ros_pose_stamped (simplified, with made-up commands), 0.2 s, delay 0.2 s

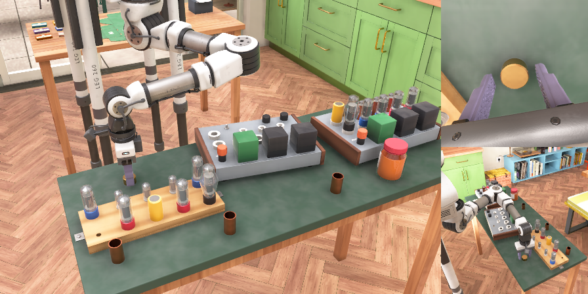R 551 -209 25, 0 0 -100, -96 27 0, 54. Base. Camera 1504 -473 729, -73 42 -54, 51 86 -1
pose: {position: {x: 0.5509, y: -0.2089, z: 0.0253}, orientation: {x: -0.603, y: 0.798, z: -0.001, w: 0.001}}
gripper: {position: 0.0541}
base: {forward: 0.0000, left: 0.0000, turn_left: 0.000}

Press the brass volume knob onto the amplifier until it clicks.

pose: {position: {x: 0.5504, y: -0.2089, z: 0.0190}, orientation: {x: -0.603, y: 0.798, z: -0.001, w: 0.001}}
gripper: {position: 0.0000}
base: {forward: -0.0001, left: 0.0000, turn_left: 0.000}
